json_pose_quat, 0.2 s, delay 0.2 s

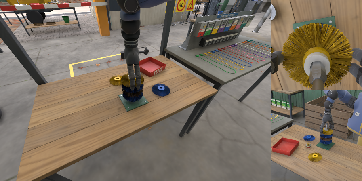R 631 -5 174, 0 -1 -100, -98 -19 0, 119, tips 0 -71 177, 15 71 178, -15 71 178. Camera 138 -6 535, 73 -3 -68, -4 -100 0
{"arm": {"position": [0.631, -0.005, 0.174], "rotation": [0.002, 0.771, -0.637, 0.001], "gripper": 0.119, "thumb": [0.000, -0.071, 0.177], "index": [0.015, 0.071, 0.178], "middle": [-0.015, 0.071, 0.178]}}

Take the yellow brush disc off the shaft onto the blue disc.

{"arm": {"position": [0.632, -0.005, 0.242], "gripper": 0.105, "thumb": [0.000, -0.048, 0.178], "index": [0.015, 0.053, 0.179], "middle": [-0.015, 0.053, 0.180]}}
